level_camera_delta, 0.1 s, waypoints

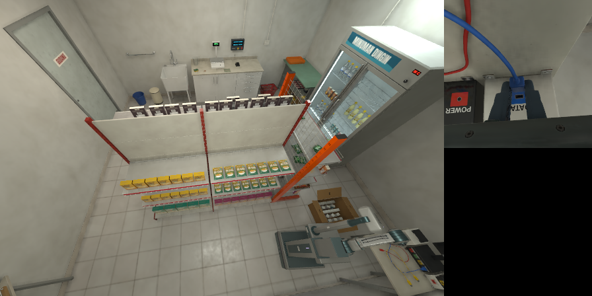R 1856 1759 108, 72 69 11, -14 0 99, 17. Base. Camera 1804, 1 82 57, 100 -2 0

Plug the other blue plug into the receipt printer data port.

R516496502500500500483 B500500500
